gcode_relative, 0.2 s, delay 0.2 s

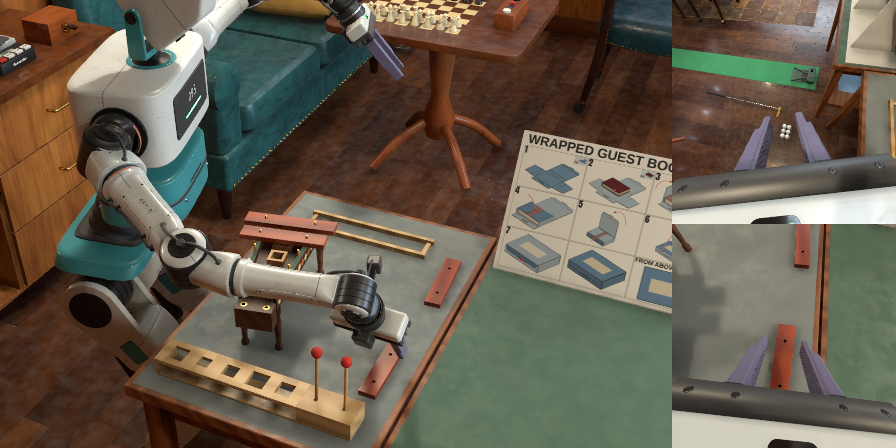R 605 -368 47, 14 51 -85, 96 -28 0, 54. L 533 390 252, 61 5 -79, 8 -100 0, 39. Base. Camera 743 -1634 1196, -15 81 -57, 99 17 -1

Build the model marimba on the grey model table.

T1 G91 G1 X1.9 Y0.6 Z-11.0 A0.0 B0.0 C0.5 S53.8
